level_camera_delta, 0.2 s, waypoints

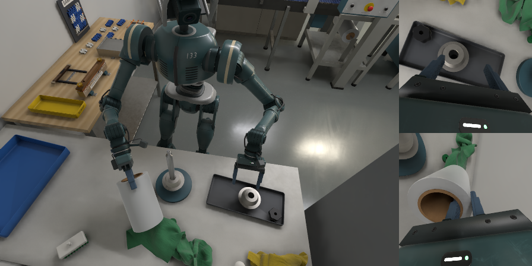R -222 741 315, 32 62 -71, 25 -78 -57, 24. L 225 831 367, -11 81 -58, -99 -2 16, 92. Base. Camera 938, 3 80 60, 100 -3 0

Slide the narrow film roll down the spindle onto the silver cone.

R496483497514503507476 L500500500 B500500500
